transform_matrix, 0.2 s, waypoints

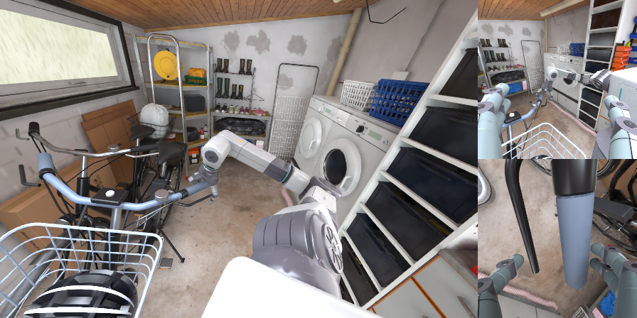R 389 -512 1021, 31 -12 -94, 89 -33 33, 92, tips 0 -56 145, 12 54 147, -12 54 147. L 449 42 1368, -31 -95 -7, -95 31 -3, 126, tips 0 75 145, 12 -74 147, -12 -74 147. Camera 81 -86 1485, 31 -81 -50, -91 -41 8
right matrix: 0.350 0.885 0.306 0.389 0.937 -0.329 -0.119 -0.512 -0.005 0.329 -0.944 1.021; gripper: 0.092; thumb: 0.000 -0.056 0.145; index: 0.012 0.054 0.147; middle: -0.012 0.054 0.147
left matrix: -0.054 -0.951 -0.306 0.449 -0.057 0.309 -0.949 0.042 0.997 -0.034 -0.071 1.368; gripper: 0.126; thumb: 0.000 0.075 0.145; index: 0.012 -0.074 0.147; middle: -0.012 -0.074 0.147

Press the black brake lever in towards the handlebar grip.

right matrix: 0.350 0.884 0.308 0.391 0.937 -0.329 -0.120 -0.513 -0.004 0.331 -0.944 1.016; gripper: 0.085; thumb: 0.000 -0.053 0.145; index: 0.012 0.049 0.147; middle: -0.012 0.049 0.147
left matrix: -0.055 -0.951 -0.306 0.448 -0.056 0.309 -0.950 0.042 0.997 -0.035 -0.070 1.368
